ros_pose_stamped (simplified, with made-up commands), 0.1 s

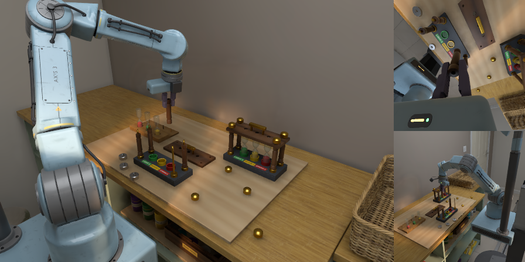R 497 151 258, 6 18 -98, 94 -34 0, 17. Base. Camera -135 -514 614, 67 59 -45, 65 -76 -1
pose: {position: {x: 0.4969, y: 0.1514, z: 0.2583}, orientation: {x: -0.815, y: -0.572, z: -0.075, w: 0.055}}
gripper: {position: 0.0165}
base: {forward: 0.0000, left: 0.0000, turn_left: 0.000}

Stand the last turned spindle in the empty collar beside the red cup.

pose: {position: {x: 0.4654, y: 0.1092, z: 0.2563}, orientation: {x: -0.816, y: -0.572, z: -0.072, w: 0.054}}
gripper: {position: 0.0000}
base: {forward: 0.0000, left: -0.0003, turn_left: 0.000}
